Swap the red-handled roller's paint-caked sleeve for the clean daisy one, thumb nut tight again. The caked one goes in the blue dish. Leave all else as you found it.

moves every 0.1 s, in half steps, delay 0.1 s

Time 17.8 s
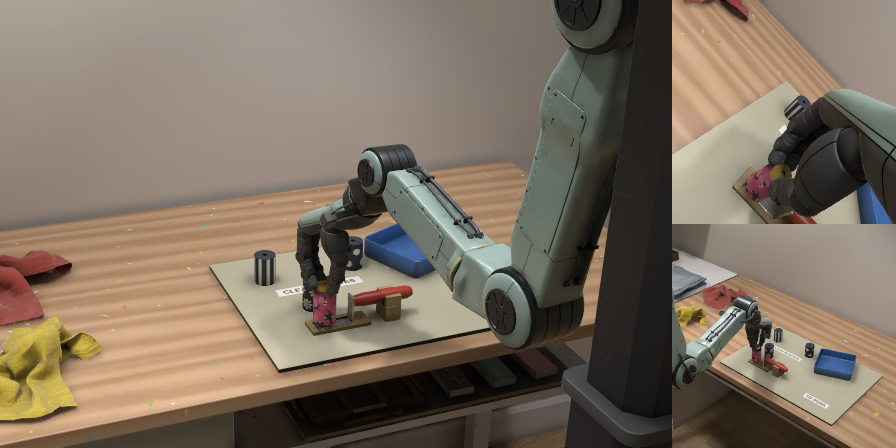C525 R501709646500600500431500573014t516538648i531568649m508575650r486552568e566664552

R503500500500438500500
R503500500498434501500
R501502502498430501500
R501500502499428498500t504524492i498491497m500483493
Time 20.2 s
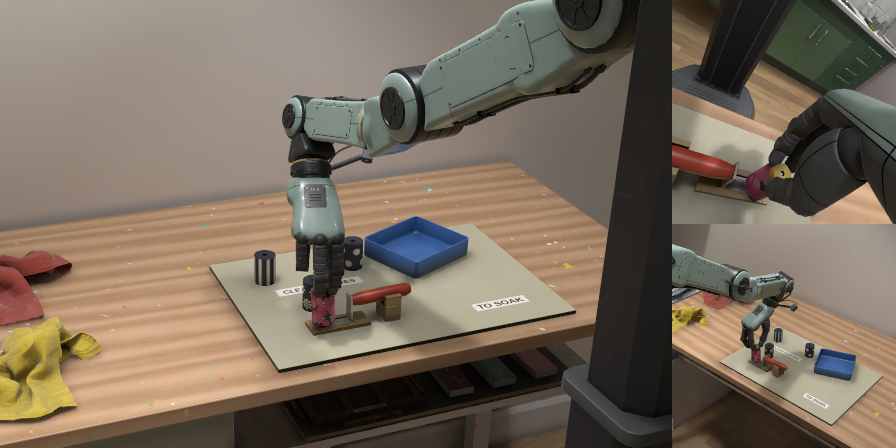C525 R501709646500600500510500401015t519537648i531569650m508574650r486552567e533621607

Rt499510498i499497499m500494498
Rt500501500i500499500m500499500
R498500501500502500500t500499500i500501500m499500500
hold
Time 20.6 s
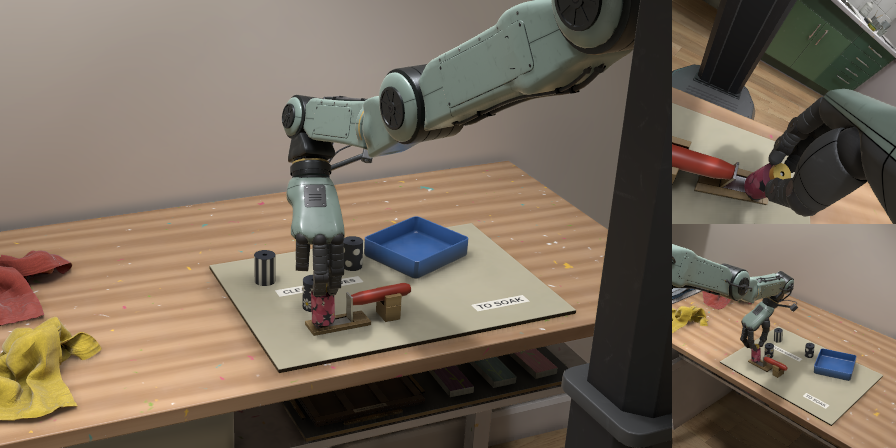C525 R501709646500600500510500400018t520535649i531570650m507575651r486552567e533620607

R500502500500512500500t500500499i500501500m500501500
R500502500500530500500t500500499i500501500
R500502500500548500500t500496500i500505500m501505500
R502500499500564500500t500495500i500510500m501506499r500498505
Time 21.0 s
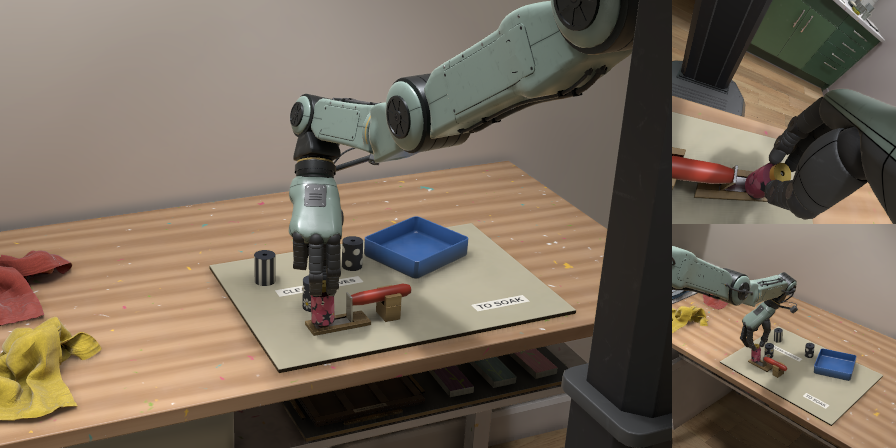C525 R501709646500600500488500401022t519534648i531572650m507577651r486552567e538626605

R502500499500572500500i499510500m501504499r500496508
R502502499501574502500t500500501i499504500m500501500r500497508
R500502500501574502500t500502500m500499500r500499507
R500502500498574501500r500500505
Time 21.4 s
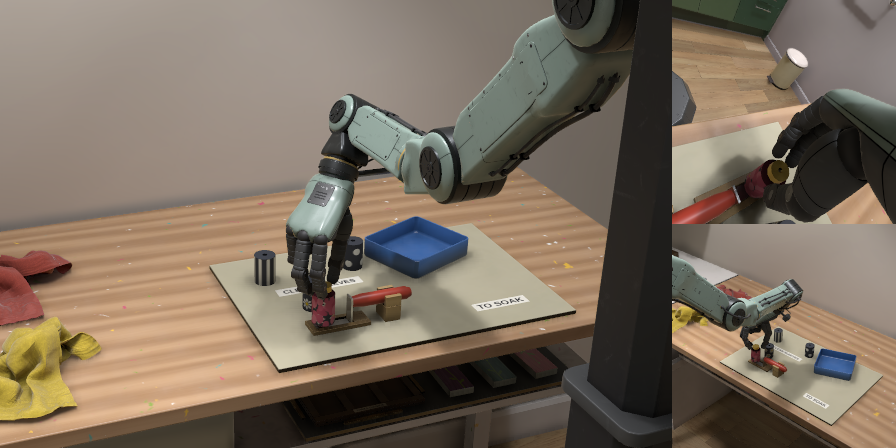C525 R501709646501600501437501422030t519531649i530580650m508580650r486548576e550642594

R500500500498574501500
R502502499501576502500
R500502497501576502500
R502500499501574502500
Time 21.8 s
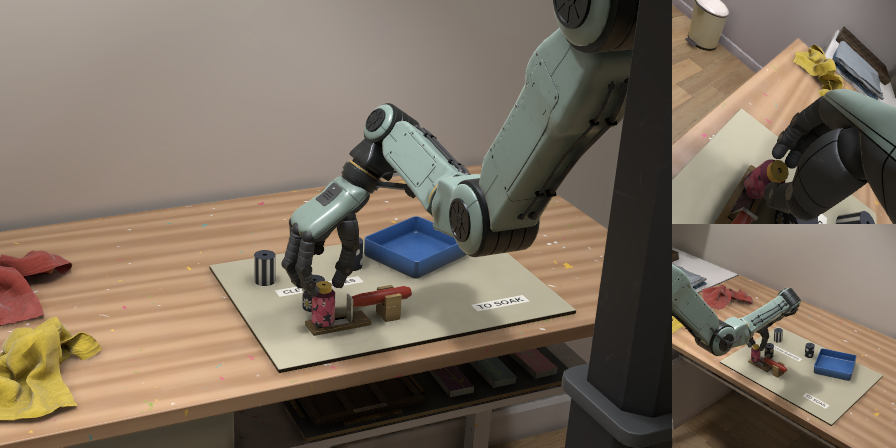C525 R501709646500600500405500469028t520532648i530580650m508580650r486548579e559654580

R500500500500574500500
R500502500500574500500
R500502500502574499500
R500502500502570499500
